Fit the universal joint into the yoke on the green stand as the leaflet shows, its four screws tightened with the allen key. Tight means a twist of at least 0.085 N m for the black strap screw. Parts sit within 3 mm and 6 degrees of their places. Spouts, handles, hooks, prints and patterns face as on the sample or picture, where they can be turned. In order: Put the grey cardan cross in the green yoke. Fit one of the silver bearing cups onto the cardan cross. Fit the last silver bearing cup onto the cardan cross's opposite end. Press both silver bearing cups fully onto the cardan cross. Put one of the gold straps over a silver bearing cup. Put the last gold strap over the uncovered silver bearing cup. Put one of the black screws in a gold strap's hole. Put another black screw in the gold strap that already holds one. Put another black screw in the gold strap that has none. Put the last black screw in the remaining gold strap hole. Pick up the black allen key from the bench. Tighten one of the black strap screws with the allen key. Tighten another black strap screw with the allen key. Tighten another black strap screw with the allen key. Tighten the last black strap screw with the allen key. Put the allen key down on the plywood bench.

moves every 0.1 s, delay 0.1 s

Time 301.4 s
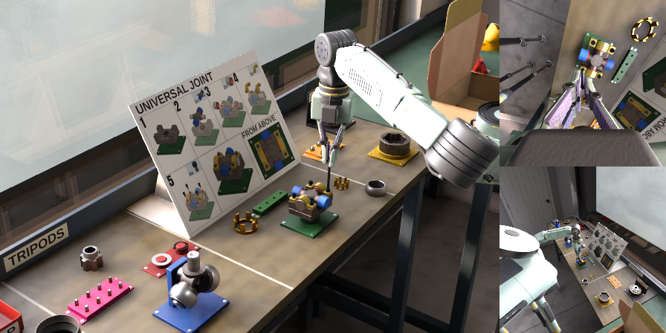C530 R545679577500600500404500529004e591637501

hold
R499500500500517500500
R499500500500535500500
R498500501500548500500
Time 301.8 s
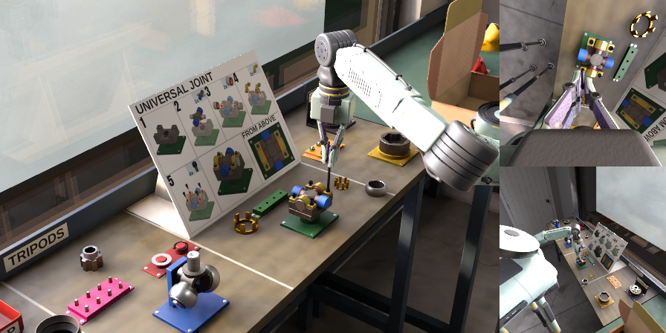C530 R545679577500600500410500543004e590638501

R499500501500552500500e490514500
R499500502500555500500e494506501
R499500502500555500500e499500500
R499500502500556500500e499499501
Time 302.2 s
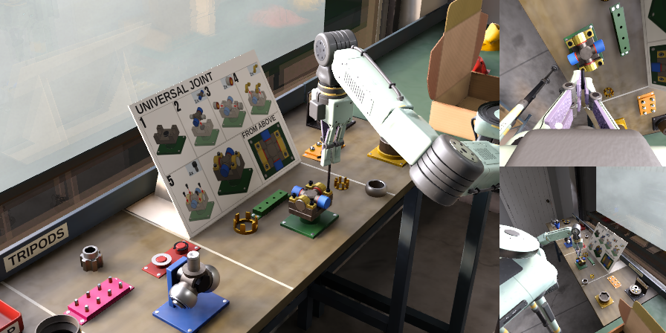C530 R545679577500600500462500592004e585645501

R500500502500555500500e498502501
R501500502500555500500e499500501
R501500502500555500500e498501501
R501500501500556500500e499501500
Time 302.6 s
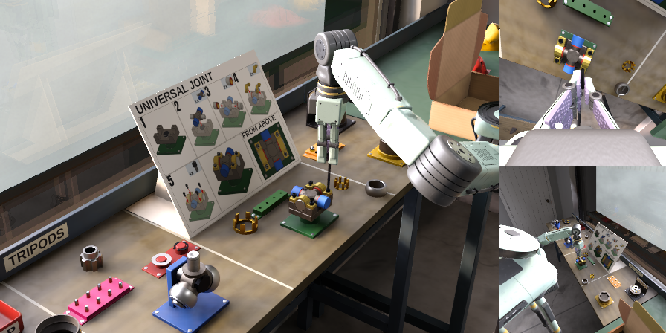C530 R545679578500600500537500593004e585646502

R501500501500556500500e500499500
R502500501499554500500e501497500
R502500501499554500500e501497500
R502500500499555500500e502497500
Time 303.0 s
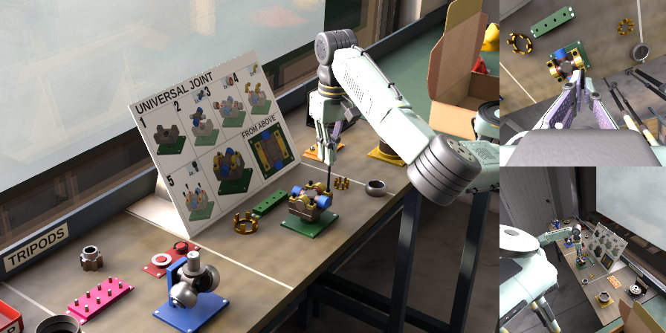C530 R545679579500600500591500541004e585645502

R502500500500555500500e500502500
R502500499500555500500e501501499
R502500499499556500500e499502499
R501500499499555500500e501499499
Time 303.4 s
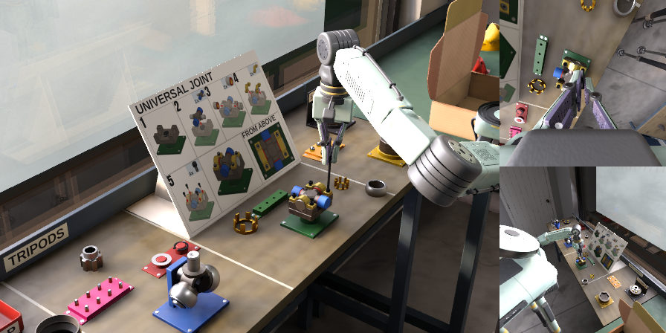C530 R546679579500600501593500464004e585646502

R501500498499554500500e504496499
R501500498500555500500e502499499
R501500498500554500500e502500498
R500500498500543501500e499504499
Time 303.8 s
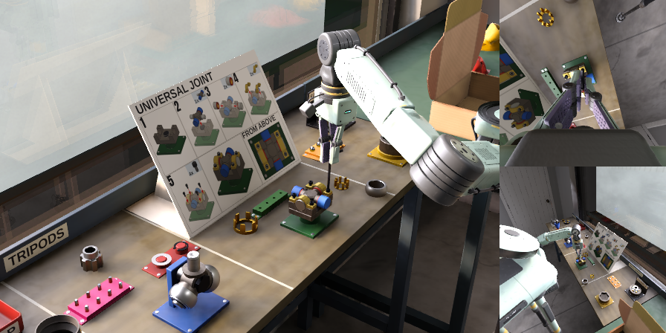C530 R547679578500600500543500410004e586645501

R500500499500531501500e501500500
R500500499500520500500e503496500
R500500500500514500500e505493500
hold
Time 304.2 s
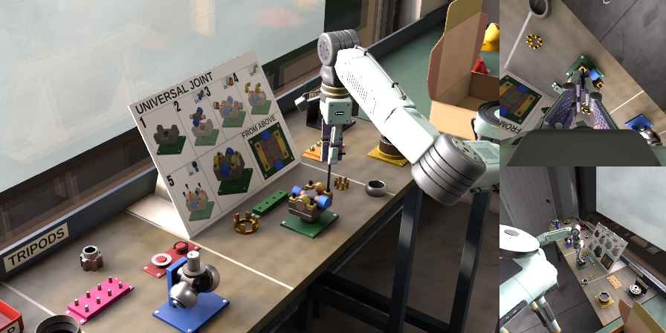C530 R547679578500600500506500400004e586645501

R500500500500504501500
R500500500500503501500
hold
hold
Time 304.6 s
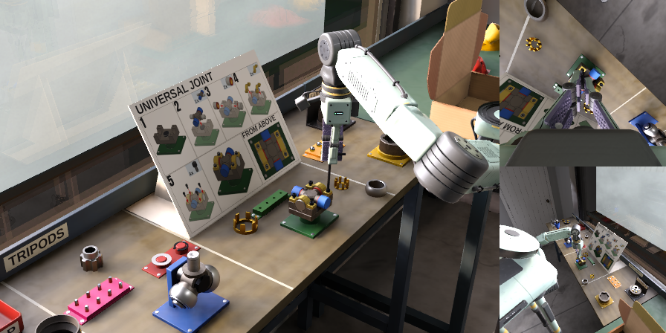C530 R547679578500600500503500400004e587643501

R499500501501496501500
R499498501501491501500
R500494500500492501500
R499490501500495500500
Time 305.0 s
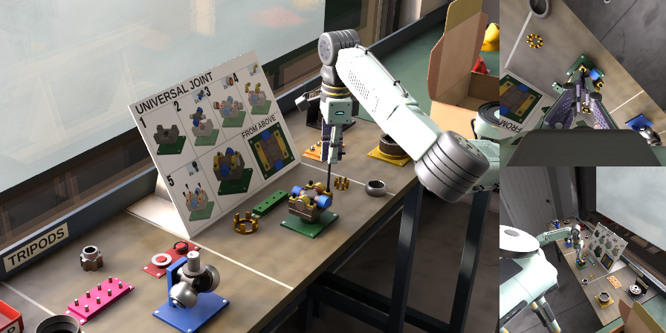C530 R547679578500600500510500401004e587643501

R495492504500491500500e500488506
R489496509500484500500e498484510
R484499513500480500500e494484514
R481500514500480500500
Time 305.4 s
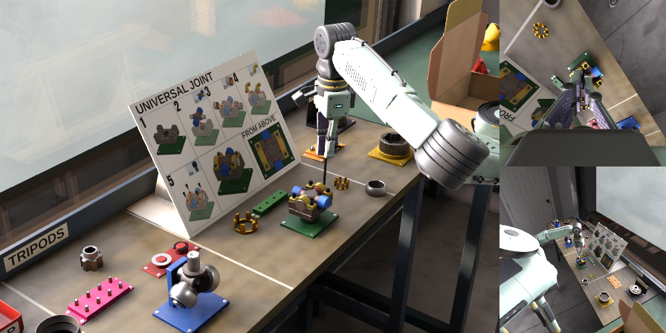C530 R544676580500600500526500403004e587638503

R483500513500480500500e487496513
R487500510500478501500e487502510
R493500506501468501500e494500506
R497500503501457500500e498499502
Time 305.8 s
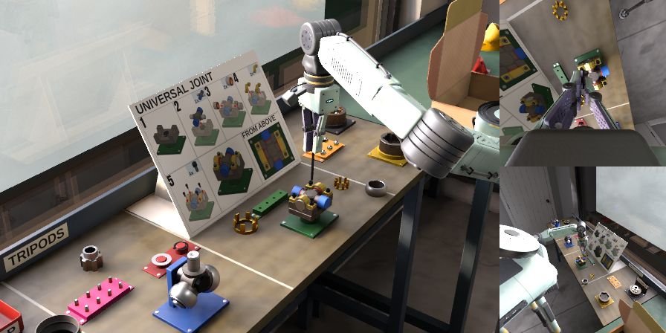C530 R538676585500600500555500416004e582636509

R499500501500450500500e498501501
R498500501500447500500e499499502
R498500500500448500500e498502501
R498499500500447500500e499500501
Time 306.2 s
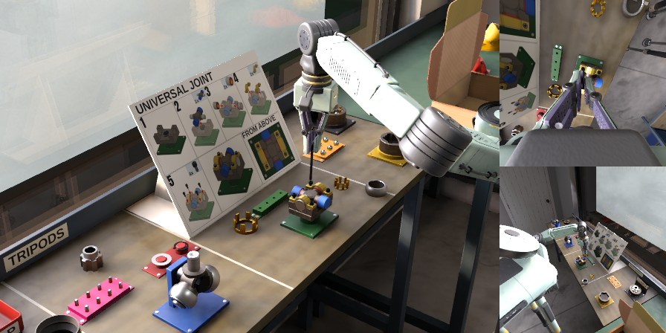C530 R537676586500600500596500471004e582636510

R498500500500448500500e498501500
R498500500500448500500e502496501
R499500499501448500500e501499500
R499500499500447500500e500502499
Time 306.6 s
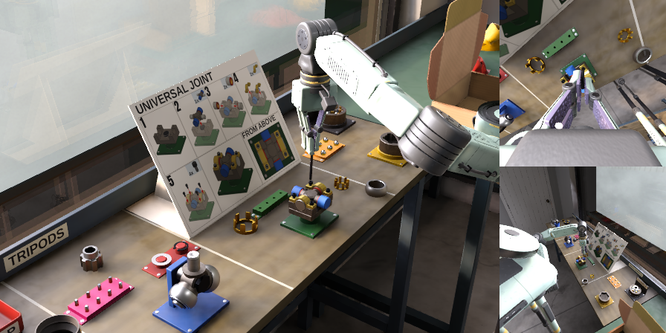C530 R536676586500600500590500543004e581636510

R499500499500448500500e500500500
R498500499500448500500e499502500
R499500498500448500500e500501499
R500500498500448500500e500502498
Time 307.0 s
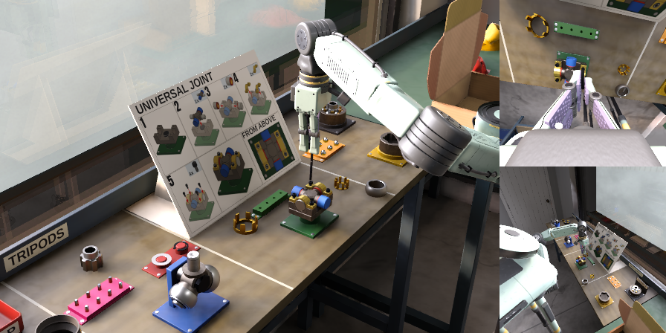C530 R536676585500600500538500593004e581636510

R500500498500448500500e503497499
R500500498500448500500e502500498
R500500498500448500500e501502498
R501500498500449500500e502501497
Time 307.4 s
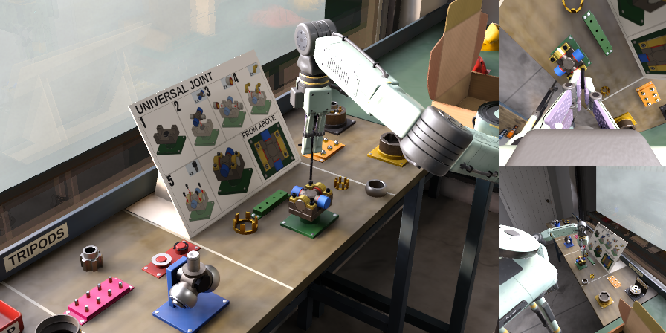C530 R536676584500600500465500594004e582636510

R501500499500461500500
R501500500500473500500e502498499
R500501500500486500500e497506499
Re494511498
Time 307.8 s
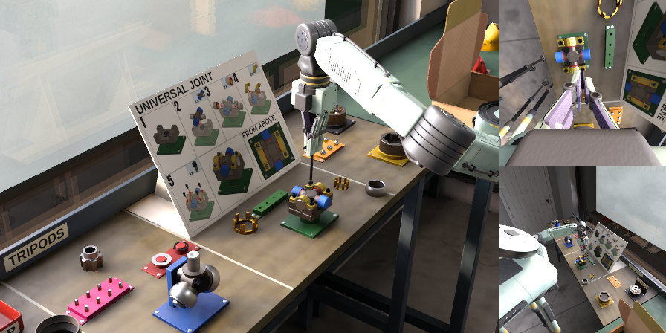C530 R536676584500600500424500565004e583635509

R500501500500499500500
R500501500
hold
R500501500
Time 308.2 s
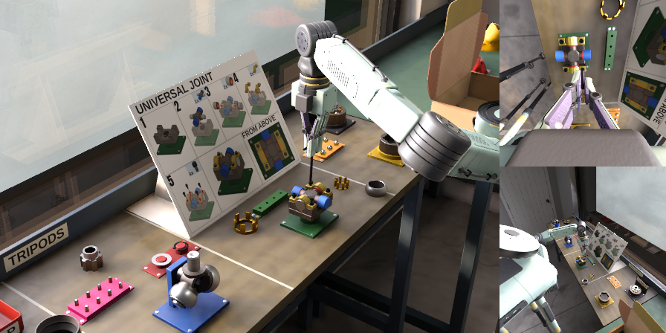C530 R536677584500600500423500564004e581638509

hold
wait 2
R500501500
R500503500
R500505500
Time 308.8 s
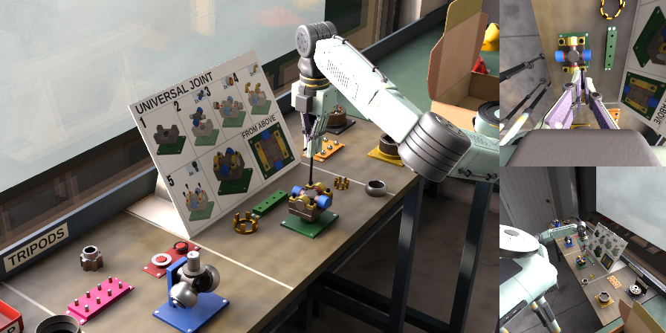C530 R536677584500600500423500564004e581638509

hold
R500502500
hold
hold
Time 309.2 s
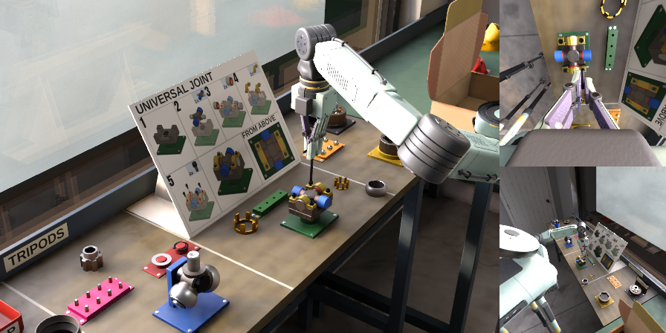C530 R536678584500600500423500564004e581639508

R499500500500518501500
R499500501500536500500
R499500501500548500500e486521502
R499500502500554500500e493509502
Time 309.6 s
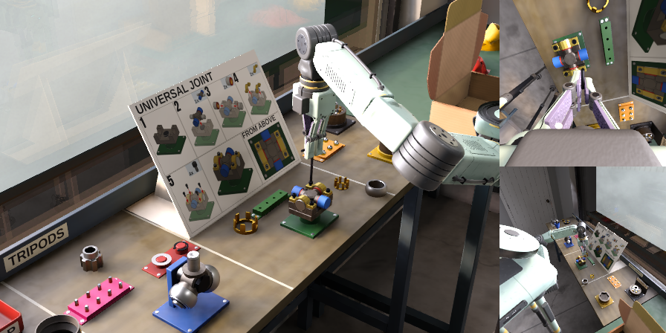C530 R536678584500600500447500585004e579642508

R499500502500556500500e495506502
R500500502500556501500e499500501
R500500502500557501500e499501501
R501500502500556500500e500498501
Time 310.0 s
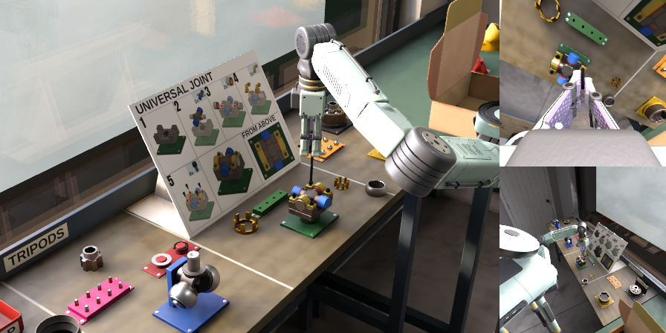C530 R536678585500600500523500597004e576645509

R501500502500556500500e498502501
R501500501500556500500e500500500
R502500501500557501500e501498500
R502500501500557501500e501500499
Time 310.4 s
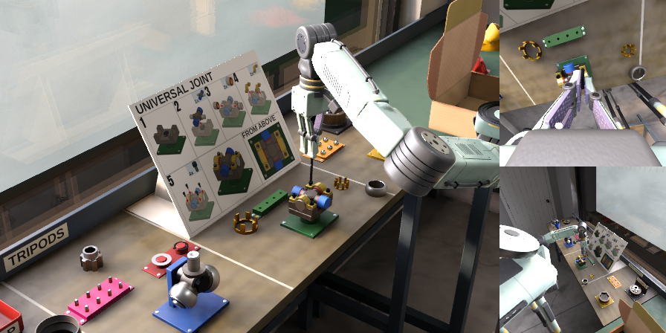C530 R536678586500600500586500551004e576645510

R502500500500556500500e502497499
R501500500500556500500e499503500
R502500499500557500500e501500499
R502501499499558500500e500502499
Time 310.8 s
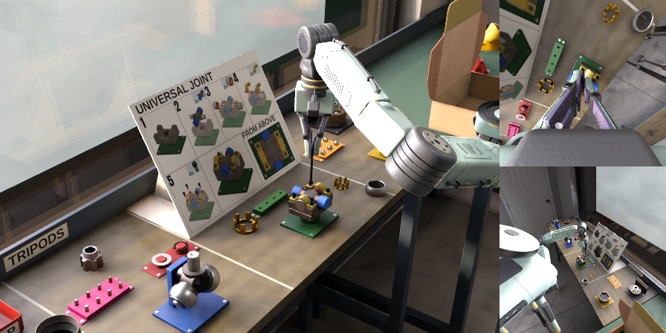C530 R537678586500600500597500475004e576645509

R502500499499557500500e502498499
R501500498499556500500e502498499
R501500498500557500500e501500499
R500500498500557500500e503498498
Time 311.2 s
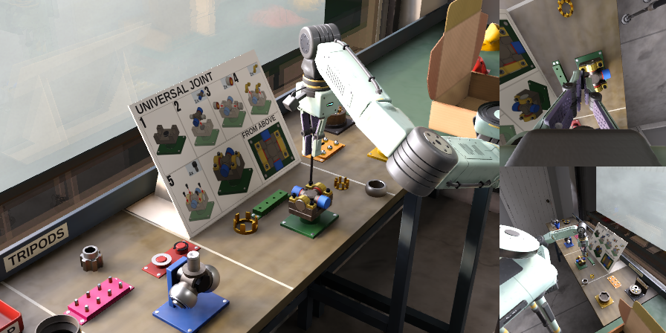C530 R538678585500600500550500414004e577645509

R500500498500558500500e501500499
R500500498499556500500e502499498
R499500498500556501500e497507499
R499500498500554500500e499504499
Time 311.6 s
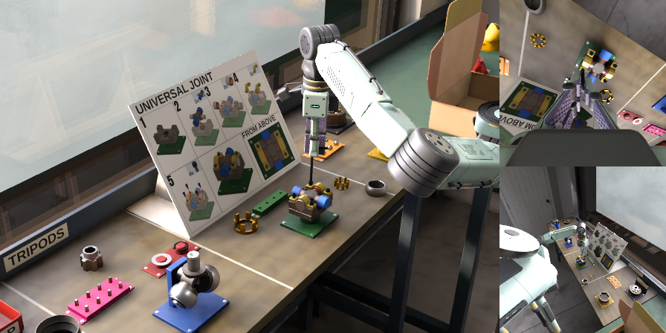C530 R538679585500600500473500404004e577645508

R499500498500547500500e499503500
R499499499499534500500
R500497499499515501500
R500495500500496500500e502494501
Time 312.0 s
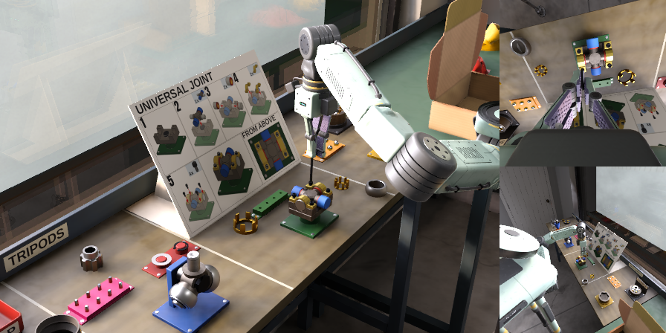C530 R537678584500600500424500435004e576647508

R500495500500476500500e508484500
R501498501500462500500e510481500
R501500502500452500500
R501500502500447500500
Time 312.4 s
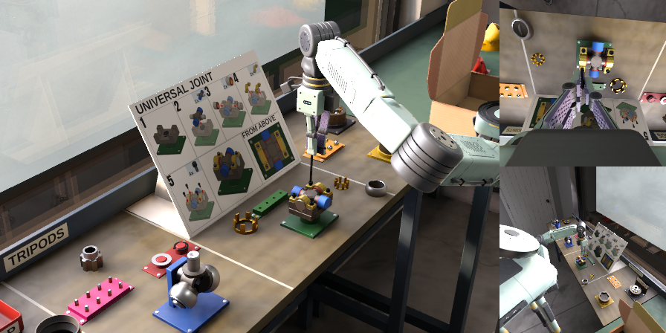C530 R538677584500600500452500412004e578643508

R500500502501444500500
R500500502501443500500e506489502
R500500502500444500500e503493502
R499500502500444500500e500497502
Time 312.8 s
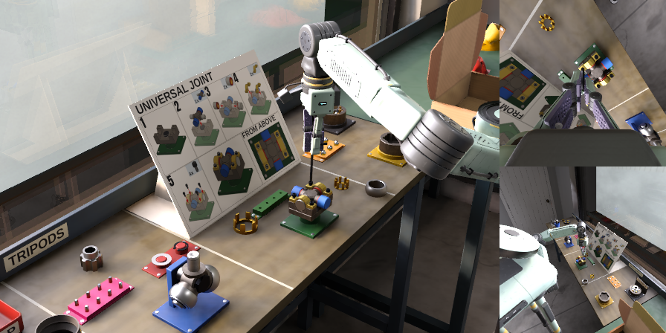C530 R538677585500600500528500404004e582637509

R499499502500443500500e499499501
R499499501500443500500e498502501
R498500501500443500500e497502501
R498500501500445500500e497503501
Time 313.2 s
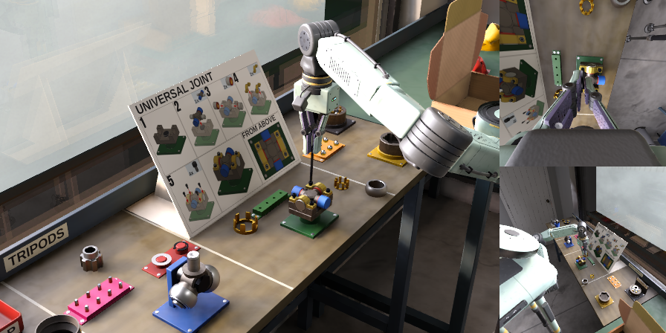C530 R537677586500600500588500452004e582636509

R498500500500443500500e500498501
R498500500500444500500e499501500
R498500499500443500500e501498500
R498500499500444500500e500500500
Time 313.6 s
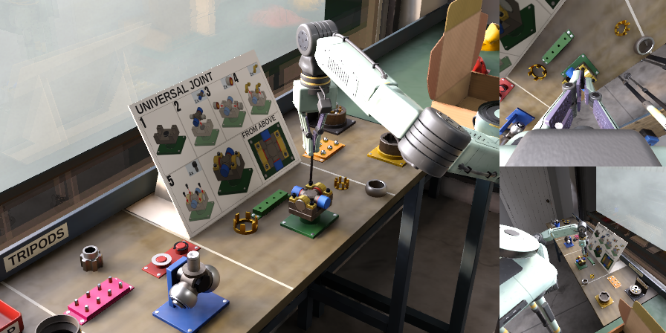C530 R536677586500600500596500530004e581636510

R498500499500444500500e500501500
R499500499500445500500e501499500
R499500498500444500500e500501499
R499499498500443500500e502499499
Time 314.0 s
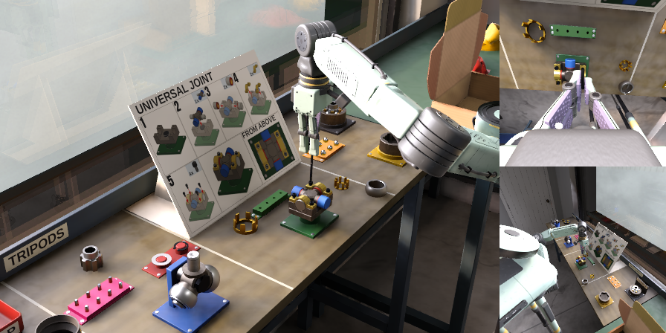C530 R536677585500600500546500589004e581636510

R500500498500444500500e501500499
R500500498500444500500e501501498
R501500498500444500500e503499498
R501500498500444500500e503499498
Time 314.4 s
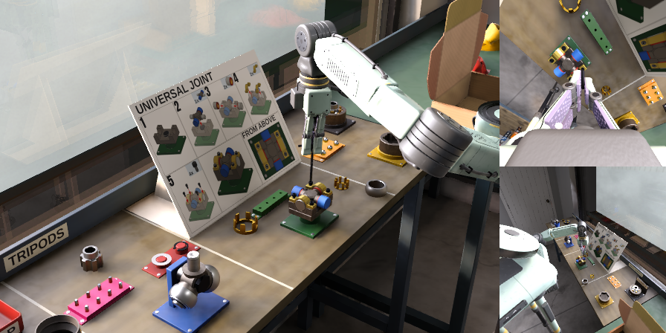C530 R536677584500600500469500595004e582636509

R501500498500444500500e501502498
R501500499500447500500e499503498
R501500499500457500500e499504498
R501500500500471500500
